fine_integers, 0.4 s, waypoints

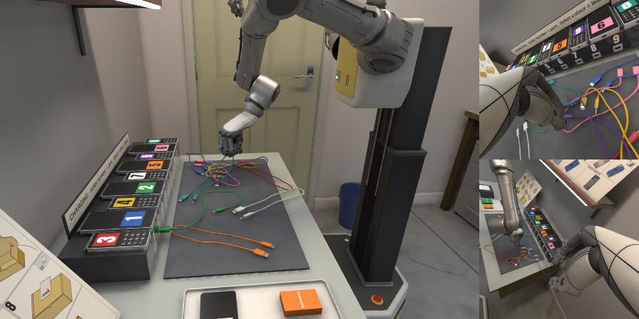R 478 -169 518, -12 13 -98, 72 69 0, 23, tips 15 31 134, 25 70 135, 6 71 135, -11 71 131. L 529 224 93, 2 1 -100, -86 -51 -2, 0, tips 19 -47 122, 20 -57 124, 7 -49 68, -11 -47 60. Base. Camera 516 1117 487, -1 -91 -41, -100 1 0
47772,-16869,51843,-11721,-27399,-1028,2311,1537,3116,13411,2452,7018,13516,639,7075,13527,-1120,7148,13138,52917,22383,9295,-27153,15457,-208,0,1906,-4666,12171,1965,-5683,12362,683,-4857,6756,-1141,-4658,6026,0,0,0

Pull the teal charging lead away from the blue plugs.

47760,-16810,51855,-11728,-27409,-1005,2335,1500,3092,13414,2462,7005,13525,638,7040,13534,-1122,7151,13142,47150,28685,6499,-25113,18841,-145,0,2160,-6915,10920,2443,-3426,10800,683,-4812,6737,-1144,-4665,6027,-1,-6,-1
